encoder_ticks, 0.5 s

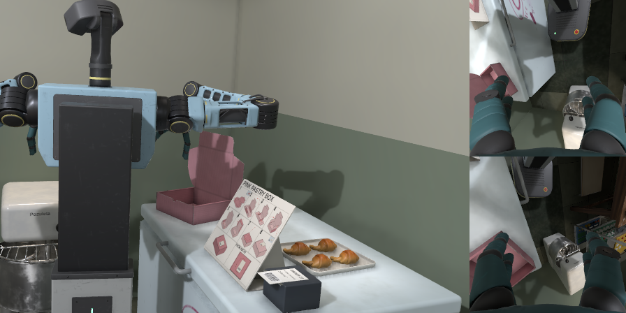R joints 47 93 -35 136 115 -81 -44, 323 -236 309, 1 38 -92, 1 92 38, 112, tips 19 -66 131, 19 66 131, -19 66 131, -19 -66 131. L joints 48 69 -33 136 104 -92 -28, 332 167 309, -1 -38 -92, 2 92 -38, 112, tips 19 66 131, 19 -66 131, -19 -66 131, -19 66 131. Torso joints 833. Base. Camera -1513 -62 612, 96 -22 -17, -21 -98 6
2583,3101,1652,3597,3362,1126,1545,112,19,-66,131,19,66,131,-19,66,131,-19,-66,131,2599,2833,1667,3598,3229,1005,1726,112,19,66,131,19,-66,131,-19,-66,131,-19,66,131,833,0,0,2048

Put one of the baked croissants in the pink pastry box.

2583,3102,1652,3597,3362,1126,1545,111,19,-66,131,19,66,131,-19,66,131,-19,-66,132,2599,2834,1667,3598,3230,1004,1726,112,19,66,131,19,-66,131,-19,-66,131,-19,66,131,833,-7,-11,2068
